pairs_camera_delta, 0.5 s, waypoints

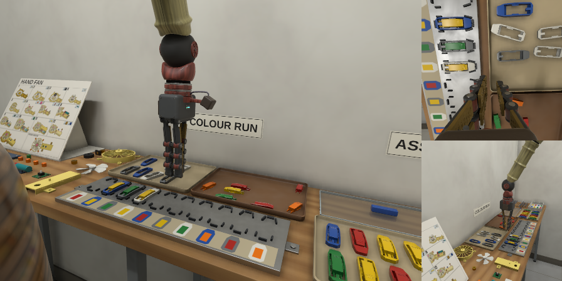R -84 66 597, -4 98 22, 39 -18 90, 19. Base. Camera 267, 4 -97 -22

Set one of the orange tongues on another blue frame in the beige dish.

position x=+60 y=+5 z=+25 rotation rx=+2.2 ry=-51.6 rz=-11.5 grip=+1 | base forward=+0 left=+0 turn_left=+0.0
